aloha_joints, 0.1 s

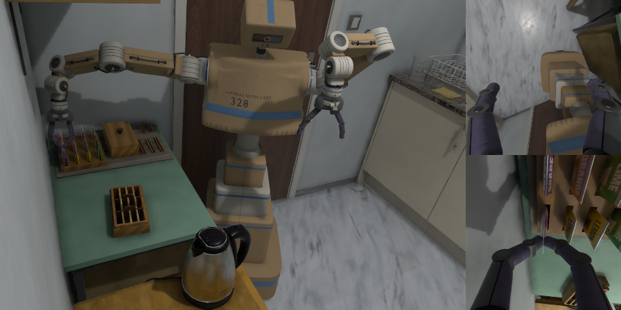R joints 125 59 108 54 68 29 37, 223 -743 111, 23 3 -97, -42 90 -7, 0, tips 0 -7 145, 0 6 146. L joints 146 23 -112 101 -84 48 -109, 352 208 339, 0 0 -100, 0 -100 0, 126, tips 0 75 146, 0 -74 147. Torso joints 435. Base. Camera 1469 -153 937, -84 5 -54, 0 99 10
[2.547, 0.399, -1.952, 1.764, -1.459, 0.835, -1.899, 1.00, 0.000, 0.075, 0.146, 0.000, -0.074, 0.147, 2.185, 1.034, 1.879, 0.946, 1.184, 0.500, 0.653, 0.00, 0.000, -0.007, 0.145, 0.000, 0.006, 0.146, 0.435, 0.000, 0.000, 0.000]

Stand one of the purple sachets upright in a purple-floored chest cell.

[2.546, 0.399, -1.953, 1.763, -1.458, 0.834, -1.900, 1.00, 0.000, 0.075, 0.146, 0.000, -0.074, 0.147, 2.225, 0.909, 1.816, 1.068, 1.221, 0.474, 0.684, 0.00, 0.000, 0.014, 0.133, 0.000, -0.024, 0.126, 0.435, 0.000, 0.000, 0.000]
